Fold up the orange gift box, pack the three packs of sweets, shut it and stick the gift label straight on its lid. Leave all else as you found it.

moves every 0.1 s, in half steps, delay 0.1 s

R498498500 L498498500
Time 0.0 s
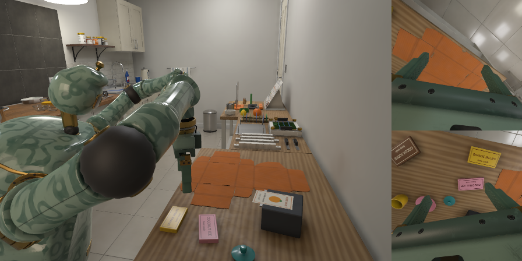C517 R493578392501600500483500599110e477534322 L483577498500600500483500599110e425541537

R498496500 L498496500
R498488500e496490500 L498488498e494482496
R496476498e492480501 L496476498e489468493
R494466498500500498500e488470501 L494464498500500498500e489460493
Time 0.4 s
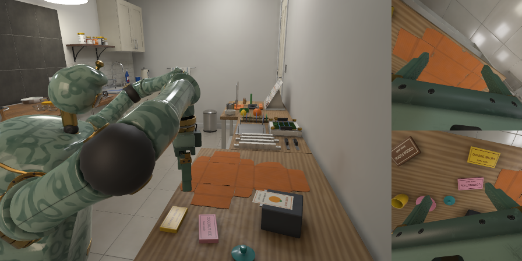C517 R493576392501600500483500599110e477533322 L483575498500600500483500599110e424540536

R496460498e486462501 L496458500e489456493
R498452500e482454503 L498452500e489448489
R498446500e482452505 L498446498e491446487
R498448500e482452503 L498448498e491448487
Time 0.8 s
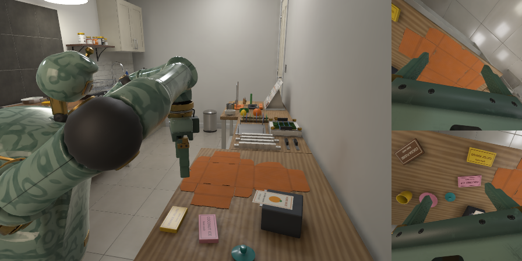C517 R492566392501600500483500599110e474525323 L482565498501600499483501599110e422530534

R498454500e484454503 L498454500e491452491
R498456500e484456503 L498456500e493454490
R500458500e484456503 L500458500e493454490
R500458500e484456503 L500458500e493456490
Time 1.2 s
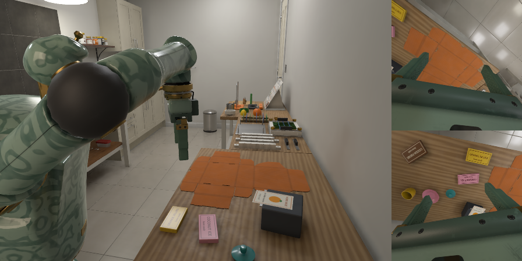C517 R492556392501600500483500599110e470515324 L482555498501600499483501599110e420519532

R498460500e486458503 L500460500e493458490
R498458500e486460503 L498458498e493456490
R500460500e486460503 L498458498e493458490
R500464500e488462503 L500464500e493462492
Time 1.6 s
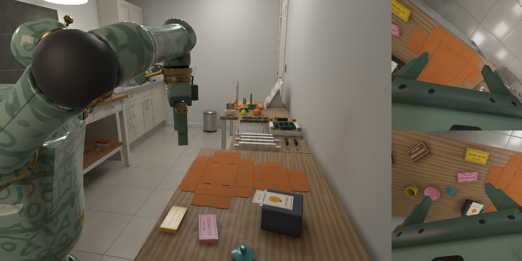C517 R492547392501600500483500599110e467505325 L482546498501600500483501599110e419509529

R498462500e488462503 L500464500e495462492
R500460500e488460503 L500462500e495460492
R500458498e488458503 L498458500e495458492
R500458500e488456503 L498458500e495456490
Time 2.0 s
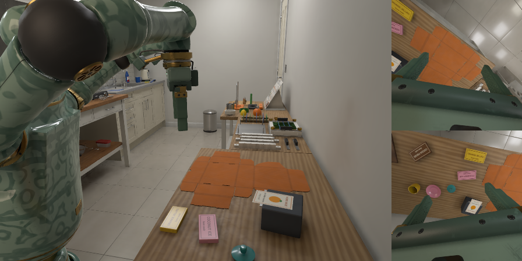C517 R492539392501600500483500599110e464497326 L482538498501600499483501599110e418501528

R498460500e488456503 L500460500e495456490
R500458500e488456503 L500458500e495456490
R500456500e488456505 L500456498e497456490
R500458500e488456505 L500456498e497456490
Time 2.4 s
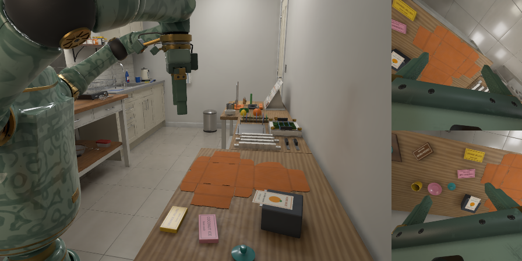C517 R493530392501600500483500599110e462487327 L482529498501600500483501599110e417491526

R500460500e490458505 L500460500e497458490
R500460500e490460505 L500462500e497460492
R500464500e492462505 L500464500500500500500e499462492
R500470500e494464502 L500470500e500466494
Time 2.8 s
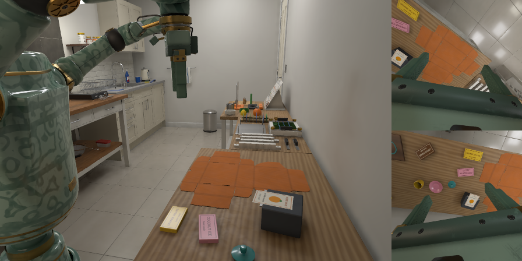C517 R493522392501600500483500599110e460478328 L482521498501600500483501599110e416482524

R500480500e496472502 L500478500e500474498
R500490500500500502500e498484502 L502488500500500500500e502486498
hold
L500500500
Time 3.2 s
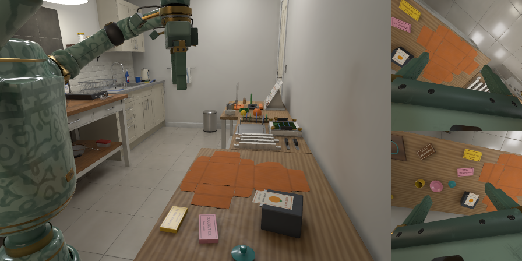C517 R493518392501600500483500599110e459472329 L483517498501600500483501599110e416476523

R500496500
hold
hold
B500502499
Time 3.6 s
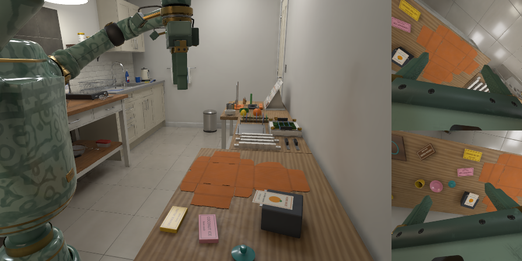C517 R493518392500600500483500599110e459472329 L483517498501600500483501599110e416476523

B502507497
B504514493
B505522490
B507530487
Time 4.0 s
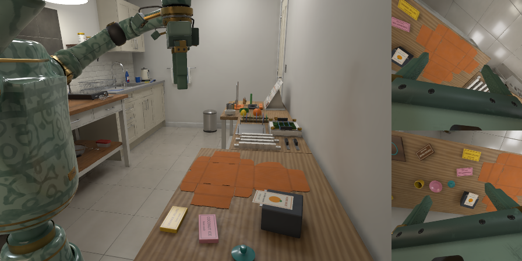C517 R493518394500600500484500599110e458472331 L484517500501600500485500599110e418476525

B509536483
B511542480
B512548478
B513554475
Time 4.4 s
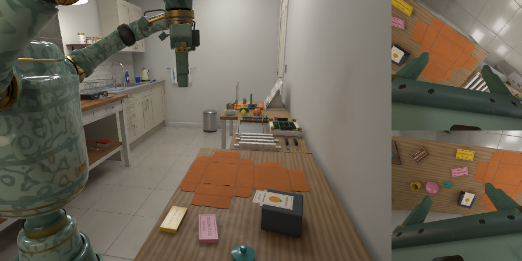C517 R494518404501600500489500599110e456472342 L491517511501600500490500599110e425476538

B514558473
B516561472
B517564471
B517566470
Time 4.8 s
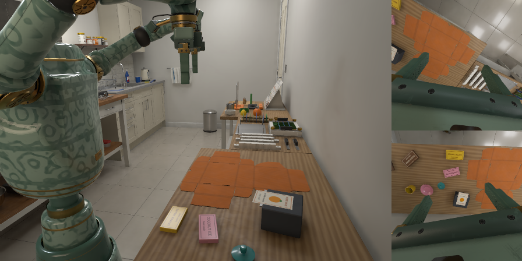C517 R496518421501600500498500600110e453472361 L501517527501600500498500600110e437476559

B517567469
B517566469
B517566469
B517564470
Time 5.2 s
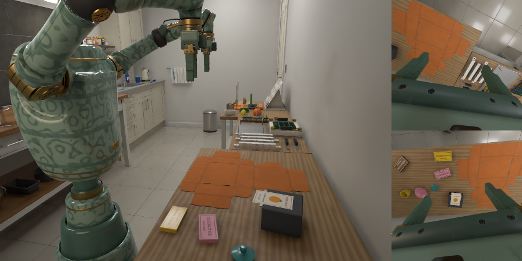C517 R500518439501600500507500600110e451472383 L515517544501600499507501600110e454476582

B516561471
B515558473
B513554475
B512549478
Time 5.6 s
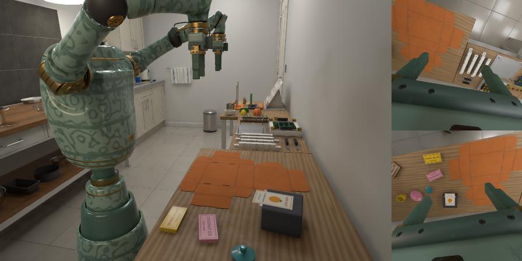C517 R505518455500600500515500599110e452472404 L529517558500600499516501599110e472476601

B511543480
B509537483
B507530486
B506523490
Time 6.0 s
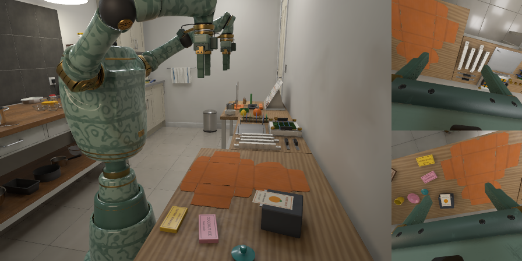C517 R509518465500600500521500598110e453472419 L539517568500600499521501598110e486476614

B504516493
B502508496
hold
hold
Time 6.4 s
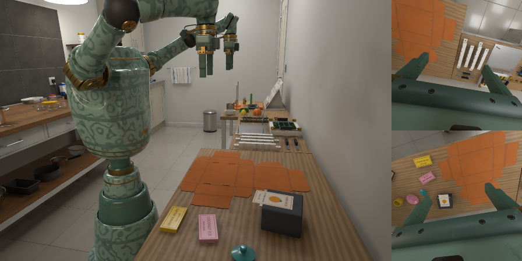C517 R511518469500600500523500597110e454472424 L543517570500600499523501597110e491476619

hold
hold
hold
R498500502
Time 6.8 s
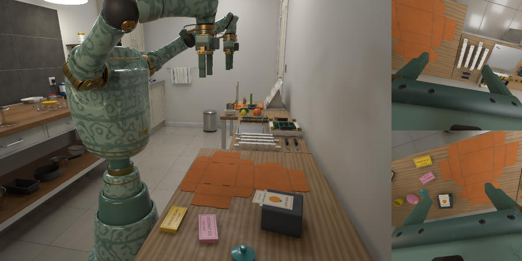C517 R510518468500600500523500597110e454472424 L542517570500600499523501597110e491476619

R498504504504500500500
R499510514508500501500
R498518526514502503500e506514494
R497526538520504503500e505518492
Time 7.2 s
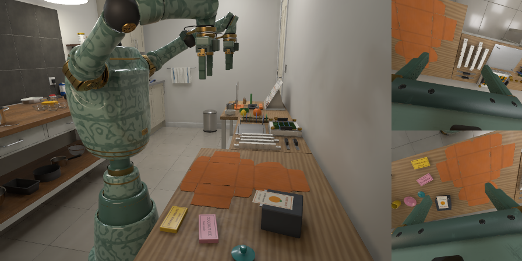C517 R510519471500600504523496597110e455473424 L542517570500600499523501597110e491476619

R494530549526506504500e507526487
R490532559535508507500e511536485
R487530569541512509500e511542481
R484526579547516513500e511550479
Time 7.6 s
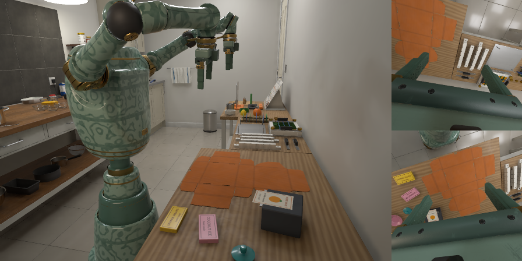C517 R509526482496597526529476593110e457479421 L542517570500600499523501597110e491476619

R480518588553522518500e511556479
R479508594558528526500e509560479
R481494594562534532500e507564479
R484478587567540539500e500568476
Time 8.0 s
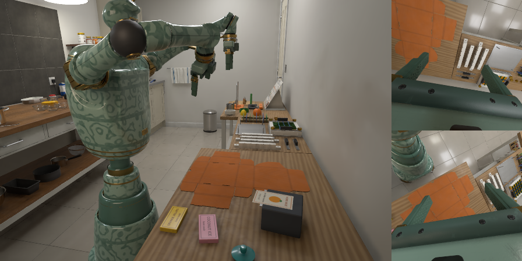C517 R506530501491578562549450571110e459490417 L542517570500600499523501597110e491476619

R492464577570546549500e494576472
R503454564571552561500e492576477
R517450545569554571500e488578479
R532450522568556579500e482580479
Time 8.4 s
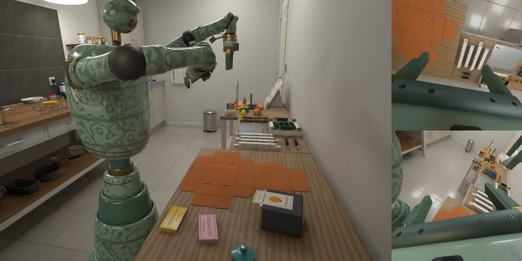C517 R505522517497535594586453520110e458505413 L542517570500600499523501597110e491476619

R546462499569558589500e474582478
R556480476567558595500
R563504457564556602500
R564534443560556606500
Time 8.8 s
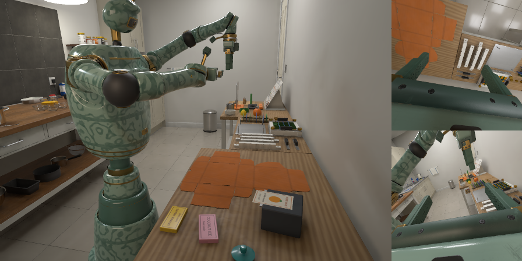C517 R516516515530495595594520471110e453521408 L542517570500600499523501597110e491476619

R555564434556554608500
R541592427552552606500
R523614426548550605500
R499630432542548603500e451552490
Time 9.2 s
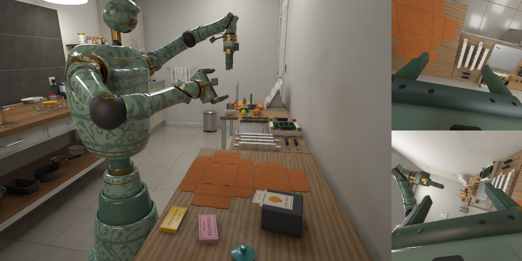C517 R526532501568500573534588468110e444535405 L542517570500600499523501597110e491476619

R475638438535546600500e451546492
R452638445529542594500e451540492
R432632453523540589500e453532493
R419622460518536583500e456526495
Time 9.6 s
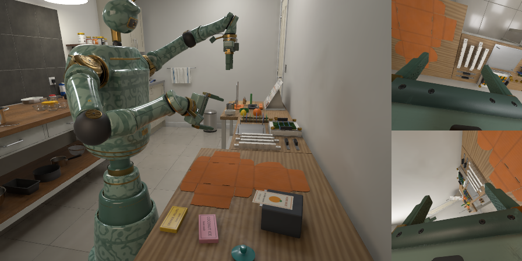C517 R519561488576538553459591494110e434544403 L542517570500600499523501597110e491476619

R411608466514532575500e458522495
R408594471507528568500e464518497
R408578475502524560500e468514496
R412562480502520550500e472510496
